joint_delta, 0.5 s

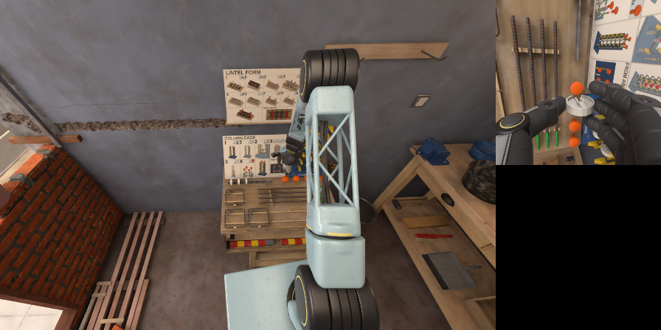R joints 9 47 -5 106 27 15 -32, 749 -152 218, 24 0 -97, 97 -11 24, 39, tips 0 -30 175, 30 24 177, 0 32 179, -30 22 177. Torso joints 728. Base. Camera 18 190 1079, 67 -11 -74, -16 -99 0

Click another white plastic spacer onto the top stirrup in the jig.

R633476537491470513419485t500507498i500500500m500491498r500500500 B500500500
